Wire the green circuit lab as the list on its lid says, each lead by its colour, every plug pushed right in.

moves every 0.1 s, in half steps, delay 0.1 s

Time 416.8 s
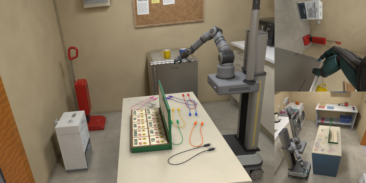C522 R590666827500571571400500501017t512519604i513559605m505537563e660586749

B501526501
B501533500
B502540500
B502546500
B502553500
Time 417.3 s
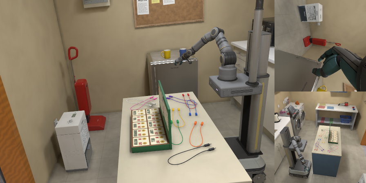C522 R590666816500571570400500500017t512519604i513559605m505537563e659586735

B502558500
B503563500
B503567500
B503571500
B503573500
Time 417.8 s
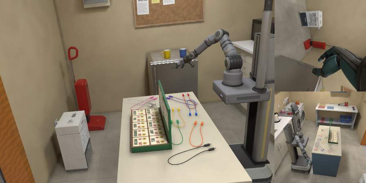C522 R589666783500571571400500500017t512519604i513559605m505537563e659586705

B503575500
B503576500
B504577500
B504576499
B503575499
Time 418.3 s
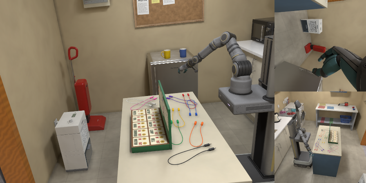C522 R588666745500571571400500500017t512519604i513559605m505537563e658586667

B503573500
B503571500
B503567500
B502562500
B502557500
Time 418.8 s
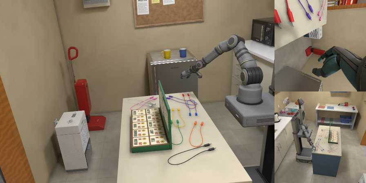C522 R587666708501571571400500501017t512519604i513559605m505537563e657586630

B502552500
B502547500
B502540500
B502533500
B501525500
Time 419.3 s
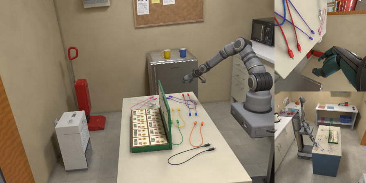C522 R586666682500571571400500501017t512519604i513559605m505537563e656586604

B501517500
B500510500
hold
hold
hold
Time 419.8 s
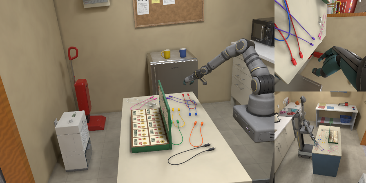C522 R586666674501571571400500501017t512519604i513559605m505537563e656586596

hold
hold
R501524508
R503548517
R504566523
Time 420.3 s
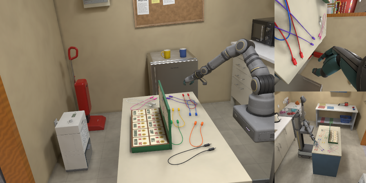C522 R586667674500571571400500501017t512519604i513559605m505537563e656586596

R504566523
R503552517
R500534512
R499518506
hold
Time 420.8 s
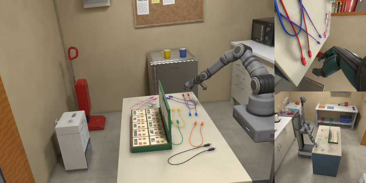C522 R587678678501571570400500501017t512519604i513559605m505537563e655594602

hold
hold
hold
R502534498
R504564499500498500500
R504576499
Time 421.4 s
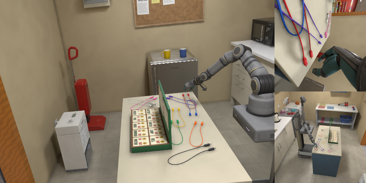C522 R587680678500571571400500501017t512519604i513559605m505537563e655595602

R504562499
R502538498
hold
hold
Rt501502500
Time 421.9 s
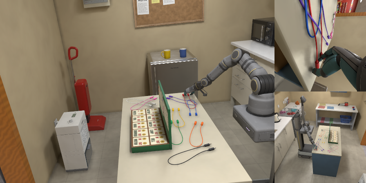C522 R588690678500571571400500500017t512519604i513559605m505537563e654602605

Rt501509499i501493499m500500498
Rt502515497i502487497m500500497
Rt502517496i502484496
Rt501508498i501491498m500500497
Rt500500501i500499500m500500497
Rt500499501i500500501
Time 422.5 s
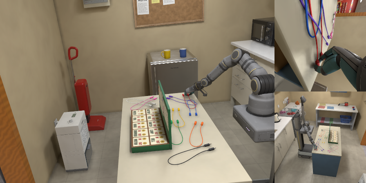C522 R587690678500571571400500500002t513530603i514551603m505537560e654602605

R500500500t501505499i501496499m500500497
Rt502511496i501491497
Rm500500497
Rt501512496i501489496
Rt501508498i501492498m500500498
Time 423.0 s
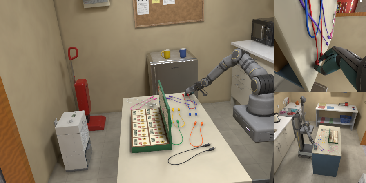C522 R588690678500571571400500500001t513530603i514551604m506537556e654602605

R498500500t501502500i501496500m500501498
Ri501497500
hold
Rt501506498i501495498
Rt501507498i501494498
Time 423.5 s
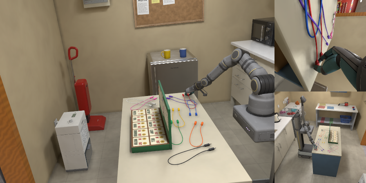C522 R588690678500571571400500500003t513529604i514551604m506538553e654602605

Rt501509497i501492497
Rt501510497i501491497
Rt501512496i501489496
hold
Rt501510497i501491497
Rt501504499i501495499
R498496500i501496499
R498480500504498499500
R497454495509498497500i501495499
